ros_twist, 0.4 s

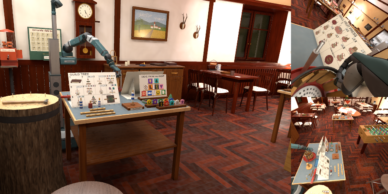R 456 -607 942, -1 0 -100, 54 -84 0, 0, tips 18 40 106, 19 54 108, 6 45 63. Base. Camera -317 -2691 1311, 46 85 -25, 88 -46 5

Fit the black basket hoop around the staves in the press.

twist: {linear: {x: 0.000, y: 0.000, z: 0.000}, angular: {x: 0.00, y: 0.00, z: 0.00}}
gripper: {position: 0.003}
thumb: {thumb_x: -0.004, thumb_y: -0.049, thumb_z: 0.019}
index: {index_x: -0.006, index_y: 0.046, index_z: 0.017}
middle: {middle_x: 0.000, middle_y: 0.000, middle_z: 0.005}
cmd_vel: {linear: {x: 0.000, y: 0.000}, angular: {z: 0.000}}
